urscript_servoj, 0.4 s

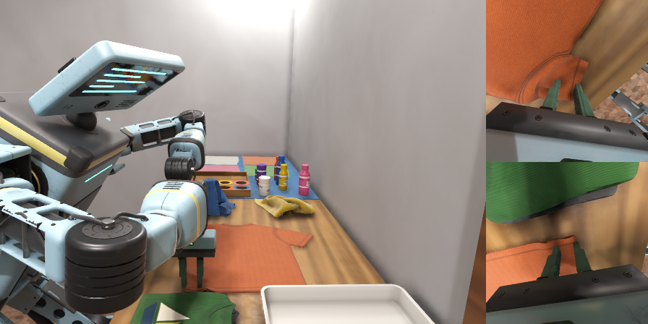R joints 119 38 -92 121 -95 88 -7, 429 -135 15, 1 -1 -100, -100 1 -1, 25. L joints 138 32 -112 131 90 -72 30, 366 113 15, 0 0 -100, -92 -38 0, 27. Torso joints 303. Base. Camera 518 -820 455, 3 98 -22, 100 -3 2
servoj([2.0846, 0.6686, -1.5982, 2.1134, -1.6659, 1.5439, -0.1170]) # right
rq_move(197) # right
servoj([2.4090, 0.5593, -1.9512, 2.2941, 1.5683, -1.2506, 0.5182]) # left
rq_move(193) # left
set_torso([0.303])
set_base([0.000, 0.000, 0.0000])

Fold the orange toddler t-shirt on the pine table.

servoj([2.0834, 0.6644, -1.5973, 2.0984, -1.6586, 1.5453, -0.1278]) # right
rq_move(220) # right
servoj([2.4046, 0.5580, -1.9536, 2.2936, 1.5621, -1.2482, 0.5199]) # left
rq_move(211) # left
